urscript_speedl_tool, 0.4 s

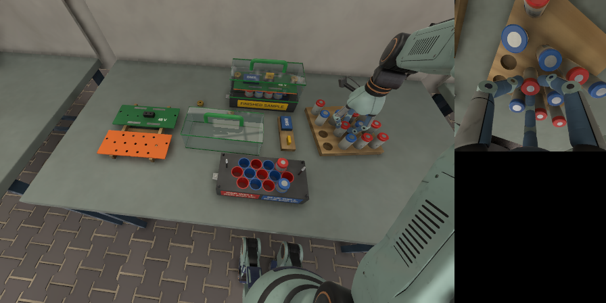R 410 493 399, 1 100 -1, 100 -1 3, 28, tips 0 -22 146, 19 11 146, -19 11 146. Base. Camera 1417, 0 86 51, 100 0 0

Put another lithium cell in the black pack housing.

speedl(in_tool([-0.001, 0.000, -0.040, 0.00, 0.00, 0.00]), a=5)
rq_move(235)
set_thumb([0.000, 0.019, -0.009])
set_index([-0.021, -0.014, -0.014])
set_middle([0.022, -0.012, -0.014])
set_base([0.000, 0.000, 0.000])
